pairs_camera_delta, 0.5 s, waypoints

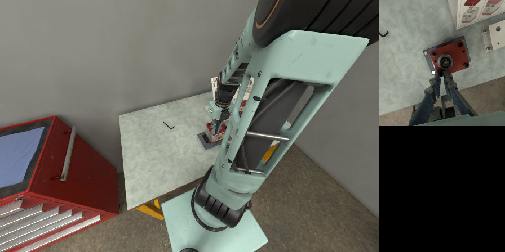R 138 20 669, 0 64 77, 95 -24 20, 11. Base. Camera 662, 0 -65 -76

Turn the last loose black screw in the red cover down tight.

position x=-6 y=-1 z=+1 rotation rx=-0.1 ry=+39.4 rz=+47.1 grip=-11 | base forward=+0 left=+0 turn_left=+0.0
